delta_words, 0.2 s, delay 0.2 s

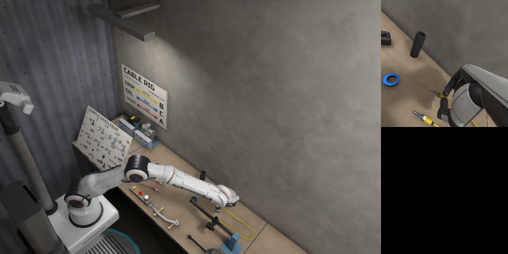R 276 1399 869, -3 100 -8, 54 8 84, 0, tips 25 54 154, 26 79 156, 10 64 90, -15 60 80, -31 59 73. Base. Camera 1439, 5 68 74, 100 -8 0

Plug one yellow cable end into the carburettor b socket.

R left 24 up 91 away 21 tipaway 4 cw 6 tipleft 2 open 1t503519490i504481489m500500499r500501499l501501499 B500500500
